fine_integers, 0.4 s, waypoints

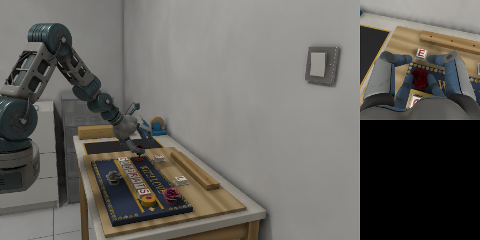R 569 112 100, 67 20 -72, -29 -82 -50, 57, tips 0 -39 157, 38 0 158, 0 38 157, -38 0 158. Camera 271 -1071 484, 35 91 -22, 93 -36 3
56855,11173,10028,-25162,6417,-9063,5724,0,-3852,15731,3792,0,15752,0,3772,15713,-3770,0,15795

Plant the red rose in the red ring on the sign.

56848,11386,9559,-25171,6302,-9032,5341,0,-3871,15736,3824,0,15760,0,3377,15713,-3470,0,15695
